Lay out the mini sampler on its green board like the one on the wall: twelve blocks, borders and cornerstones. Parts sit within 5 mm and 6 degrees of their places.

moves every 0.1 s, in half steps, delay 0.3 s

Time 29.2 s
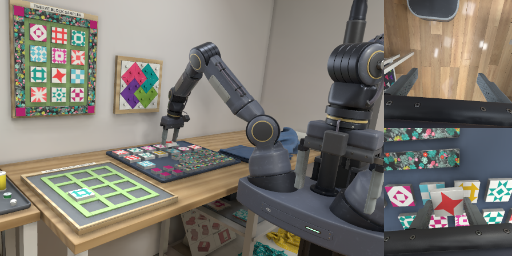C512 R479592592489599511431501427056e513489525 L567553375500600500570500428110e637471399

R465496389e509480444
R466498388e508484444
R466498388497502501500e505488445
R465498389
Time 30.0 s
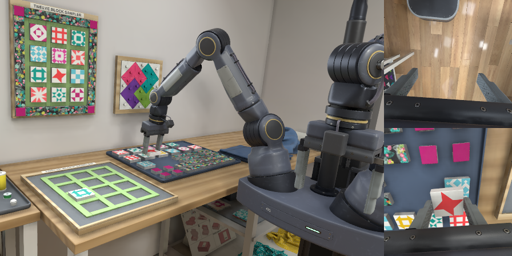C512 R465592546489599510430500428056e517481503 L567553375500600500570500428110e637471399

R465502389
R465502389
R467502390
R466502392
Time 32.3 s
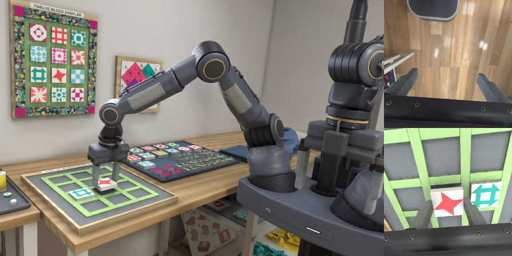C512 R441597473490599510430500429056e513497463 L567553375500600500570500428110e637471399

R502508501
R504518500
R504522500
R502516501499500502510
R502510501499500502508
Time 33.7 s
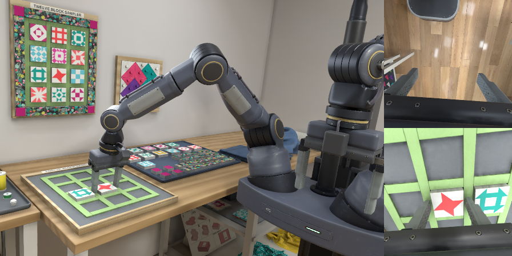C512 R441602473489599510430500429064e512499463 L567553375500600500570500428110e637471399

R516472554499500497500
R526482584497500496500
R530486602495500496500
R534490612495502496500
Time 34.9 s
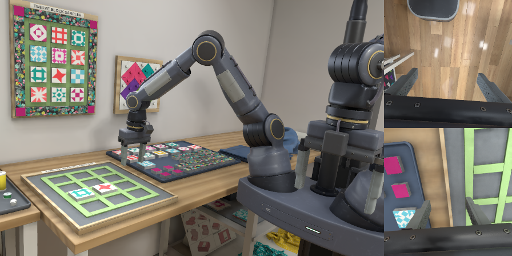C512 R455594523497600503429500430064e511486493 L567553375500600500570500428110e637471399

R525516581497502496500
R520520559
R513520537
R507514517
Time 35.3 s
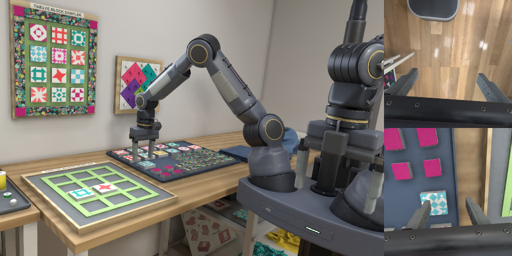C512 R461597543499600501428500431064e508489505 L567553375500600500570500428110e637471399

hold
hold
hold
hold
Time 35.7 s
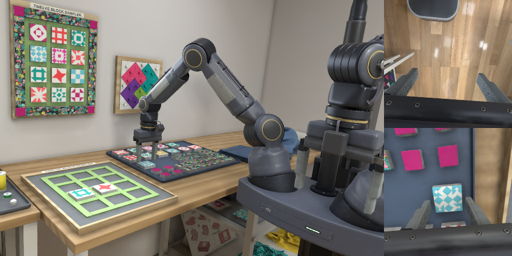C512 R463601548500600500428500431064e506491507 L567553375500600500570500428110e637471399

R503506499
R503516499
R503522499
R503520499
R504510502
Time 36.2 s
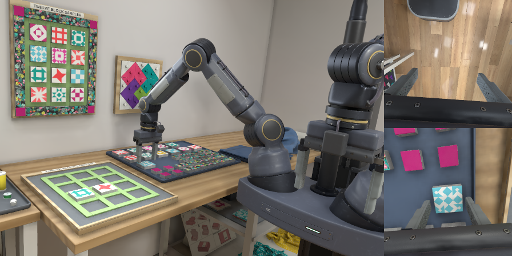C512 R463602548500600500428500431064e505492507 L567553375500600500570500428110e637471399

R504502502
hold
R501498498500500500487
hold
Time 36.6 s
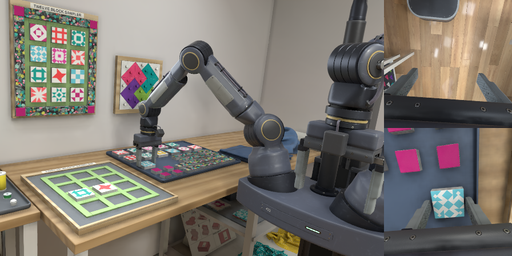C512 R463605548500600500428500431064e504493508 L567553375500600500570500428110e637471399

hold
hold
hold
hold
R502480501
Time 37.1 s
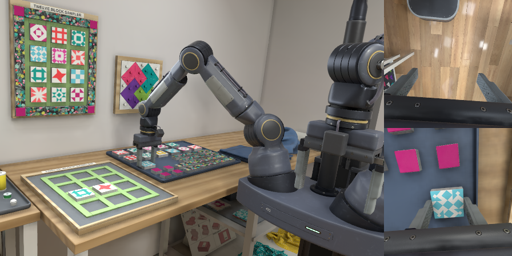C512 R463605548500600500428500431056e504493508 L567553375500600500570500428110e637471399

R501462498
R490454479
R476460457
R459470433500498500500
R448476416
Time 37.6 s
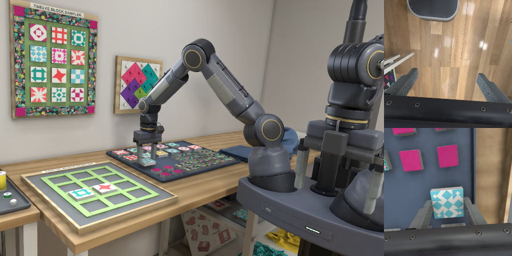C512 R462599547500600500428500431056e507490507 L567553375500600500570500428110e637471399

R440482404e491512446
R439486401e486518446
R439490401499498502500e483524449
R439492403
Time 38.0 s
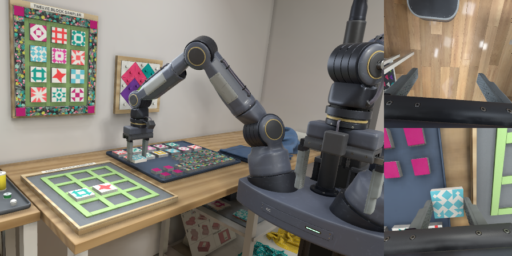C512 R451594531500600500428501430056e506490498 L567553375500600500570500428110e637471399

R440496404
R438498400
R438502400500498500500
R438502400
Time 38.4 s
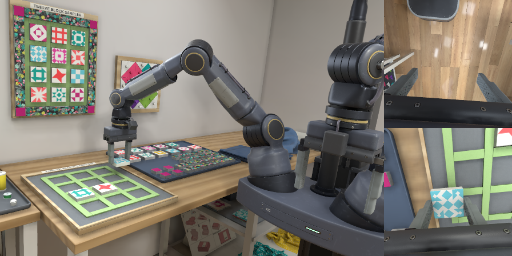C512 R438593511500600500429500430056e503496488 L567553375500600500570500428110e637471399

R439504401
R439506403
R446510415
R454510431499498502500
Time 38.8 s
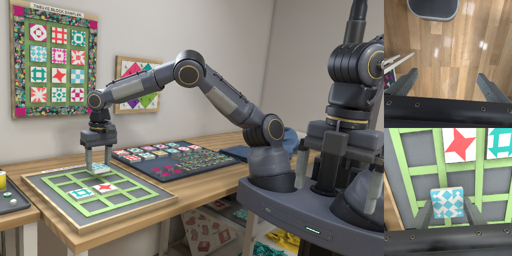C512 R425594490500600501430501429056e498506480 L567553375500600500570500428110e637471399

R468512447
R480512463
R491508482
hold
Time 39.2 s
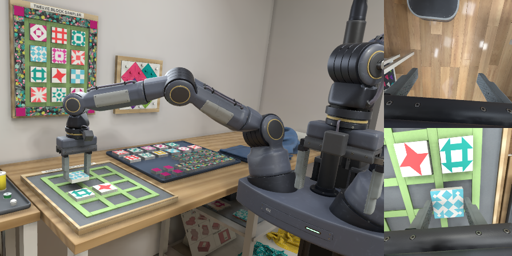C512 R415596475500600501430501428056e492520476 L567553375500600500570500428110e638471399

hold
hold
R504506502
R504516502
R504520502
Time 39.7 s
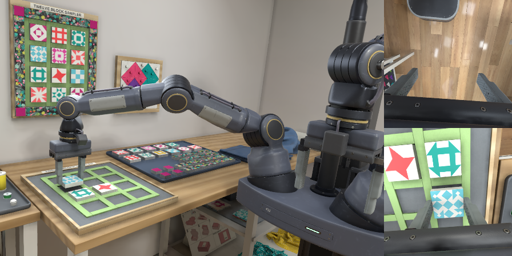C512 R414598473500600500430500428056e491522476 L567553375500600500570500428110e638471399

R502518501500500500510
R502510501500500500508
hold
hold
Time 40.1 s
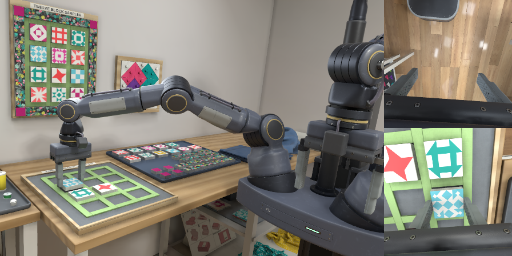C512 R414601473500600500430500428056e490524476 L567553375500600500570500428110e638471399

hold
R503496499
hold
hold
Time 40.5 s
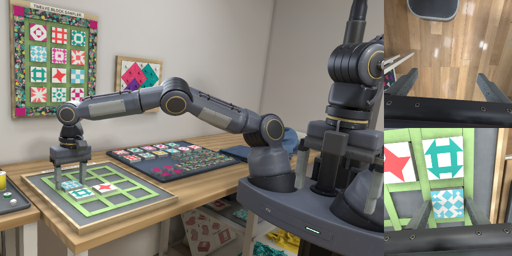C512 R414602473500600500430500428064e490524476 L567553375500600500570500428110e637471399

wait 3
R502482501
R505466504
R514462525
R526472551e517454506
R536480580e517446515
R543484599e521442526
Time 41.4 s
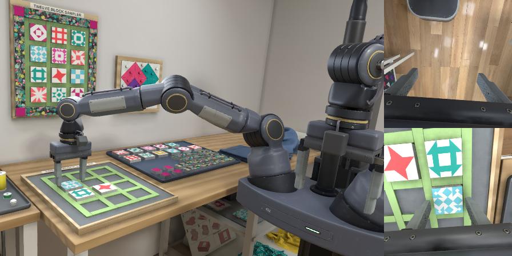C512 R415597474500600500430500428064e491520477 L567553375500600500570500428110e637471399

R549488609e520442537
R549490609e518452540
R549490609500498500500e515458541
R548492611
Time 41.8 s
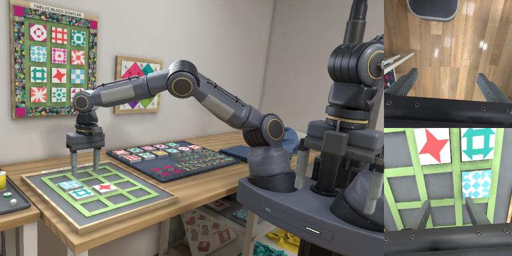C512 R423594493500600500430500428064e496508482 L567553375500600500570500428110e637471399

R550494611
R551494610
R551494610
R550494611
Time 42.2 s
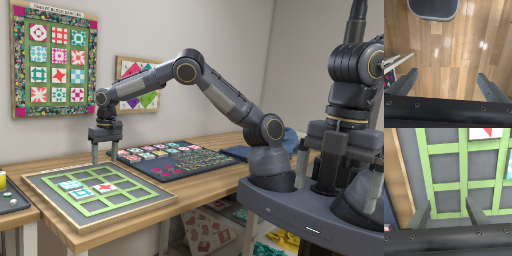C512 R432593515500600500431500428064e499500491 L567553375500600500570500428110e637471399

R548496606
R548498606
R548498606
R549498609e500506549
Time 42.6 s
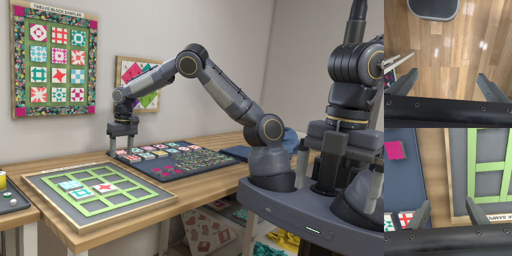C512 R442592538500600500431500428064e501496502 L567553375500600500570500428110e637471399

R550498611e500510549
R550498611e499512553
R549498609500498500500e499514555
R551500610
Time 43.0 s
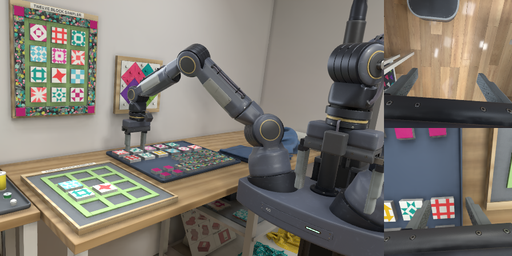C512 R452593560500600500431500428064e502497513 L567553375500600500570500428110e637471399

R551502610
R549502609
R549504609
R549504609
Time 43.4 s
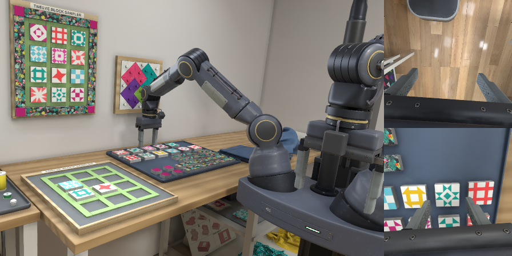C512 R461593583500600500432500427064e502500525 L567553375500600500570500428110e637471399

R549506609
R551506610
R548510606
R550512607
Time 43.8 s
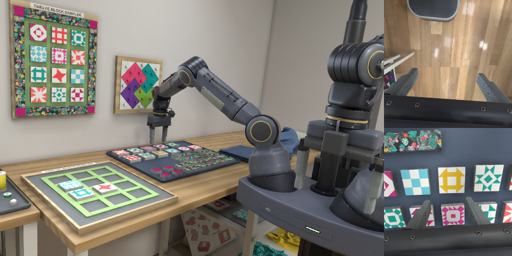C512 R471594605500600500432500427064e503508539 L567553375500600500570500428110e637471399

R544514597
R536516580
R527518558
R519518538
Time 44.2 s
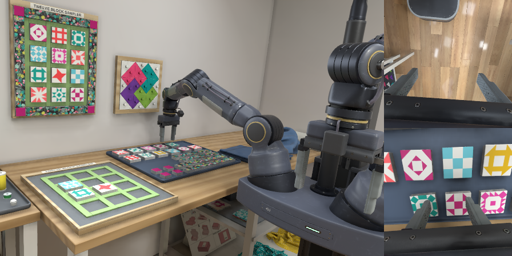C512 R480597626500600499431500427064e508520556 L567553375500600500570500428110e637471399

R509510518
hold
R501498498502498501500
hold
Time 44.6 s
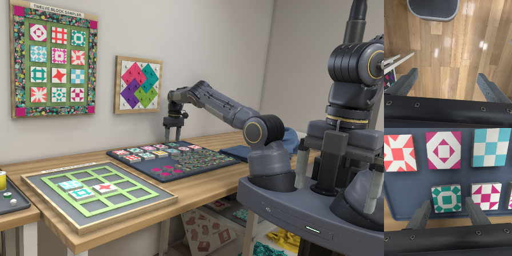C512 R484600635500600499431500427064e513529564 L567553375500600500570500428110e637471399

hold
hold
hold
hold
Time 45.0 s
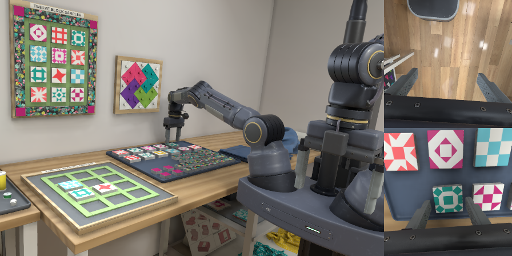C512 R484600635500600500432500427064e513528563 L567553375500600500570500428110e637471399

R501496498
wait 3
R503510499
R503520499
R503524499
R502518501
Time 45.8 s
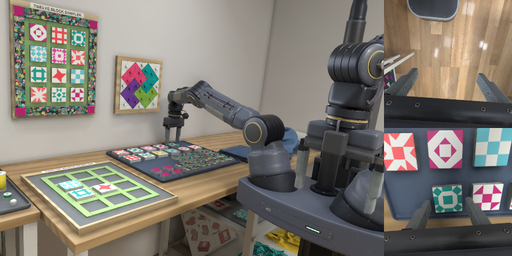C512 R484600635500600500432500427064e513529563 L567553375500600500570500428110e637471399

R503510499
hold
hold
R502498501500500500487
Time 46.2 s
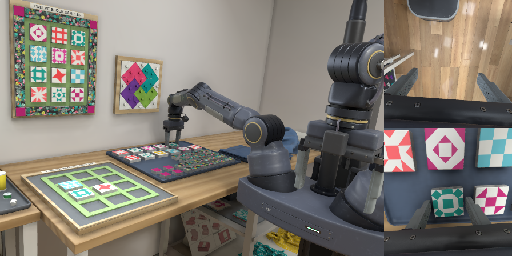C512 R484605635500600500432500427064e512531564 L567553375500600500570500428110e637471399

hold
hold
hold
hold
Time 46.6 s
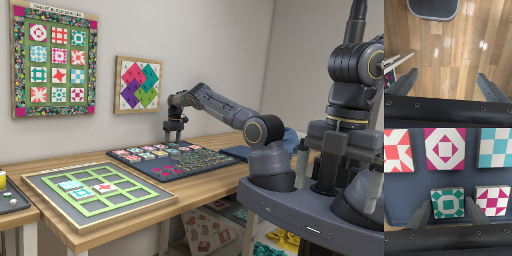C512 R484605635500600500432500427064e512531564 L567553375500600500570500428110e637471399

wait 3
R501480498
R500462496
R492454476
R483462454e473454455
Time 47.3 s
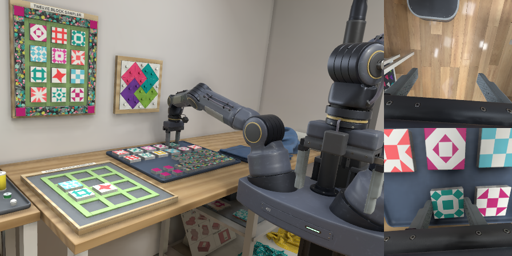C512 R484605635500600500432500427056e513530564 L567553375500600500570500428110e637471399

R466470428
R460476409
R455480397500502500500
R455484396
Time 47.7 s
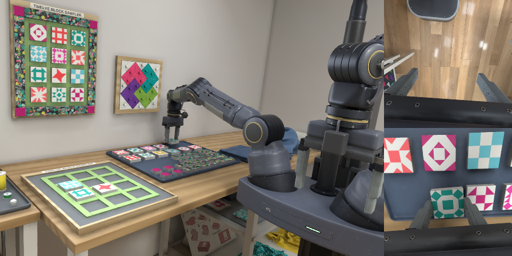C512 R482597629500600500432500427056e508521556 L567553375500600500570500428110e637471399

R455488397
R452490394
R453492397
R454492395e489470432
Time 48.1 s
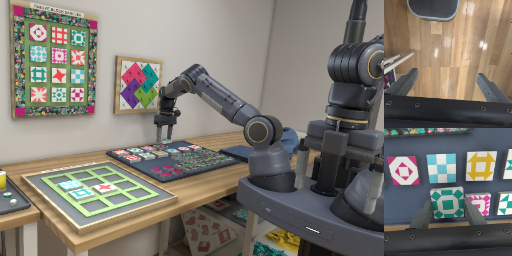C512 R472594609500600500431500427056e503508539 L567553375500600500570500428110e637471399

R455494397
R454496395
R453498397
R453498397498502499500
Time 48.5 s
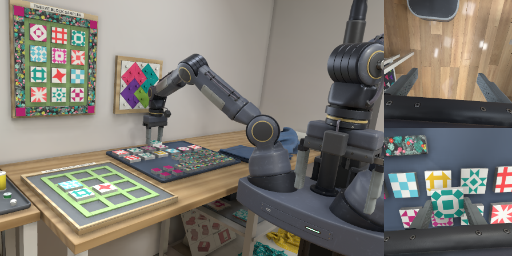C512 R462593587500600500431500427056e501502526 L567553375500600500570500428110e637471399

R453498397
R454500395
R454500395499500502500
R452500394
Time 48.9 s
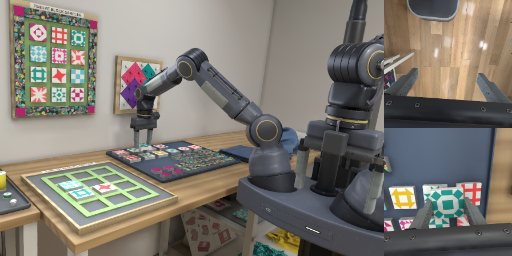C512 R452593566500600500431500428056e500499515 L567553375500600500570500428110e637471399

R455502397e489510446
R455504397
R455506397
R453508397
